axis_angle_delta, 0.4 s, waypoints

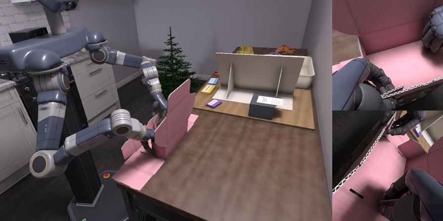R 454 -239 21, 17 -8 -98, 42 91 0, 0, tips 15 39 124, 21 52 126, 4 52 124, -13 51 121, -27 51 109. L 433 -54 50, -33 -37 -87, -92 32 21, 9, tips 15 -34 124, 21 -58 125, 5 -57 125, -12 -56 122, -28 -55 109. Base. Camera 640 -878 587, -16 86 -49, 99 14 -8

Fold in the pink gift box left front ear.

right position: 0.0 0.0 -0.1; rotation: 0.44 0.90 0.02 0.2; thumb: 0.2 1.9 -0.8; index: 0.0 -1.3 -0.5; middle: 0.0 -0.2 -0.1; ring: 0.1 -0.2 -0.1; little: 0.0 0.0 0.0
left position: -0.1 0.0 0.1; rotation: -0.06 0.62 0.78 0.1; gripper: 0.4; thumb: 0.0 -0.4 -0.1; index: 0.0 0.0 0.0; middle: 0.0 0.1 0.0; ring: 0.0 0.1 0.0; little: 0.0 -0.1 0.0
base: 0.0 0.0 0.0
